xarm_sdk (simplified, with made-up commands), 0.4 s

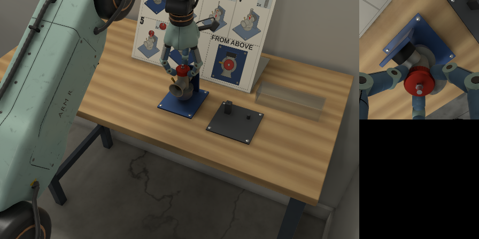R 579 203 936, 1 0 -100, -86 -52 -1, 33, tips 0 -23 146, 21 12 146, -22 12 146. Base. Camera -19 -341 1556, 51 48 -71, 66 -75 -3
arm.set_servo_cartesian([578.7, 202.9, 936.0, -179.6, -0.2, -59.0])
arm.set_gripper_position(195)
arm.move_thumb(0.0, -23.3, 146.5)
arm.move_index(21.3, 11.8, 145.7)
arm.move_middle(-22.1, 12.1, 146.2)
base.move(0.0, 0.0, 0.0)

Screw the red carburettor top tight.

arm.set_servo_cartesian([578.0, 201.7, 937.1, -179.5, -0.1, -57.1])
arm.set_gripper_position(120)
arm.move_thumb(0.0, -24.4, 146.5)
arm.move_index(22.4, 12.7, 145.7)
arm.move_middle(-23.0, 12.3, 146.2)
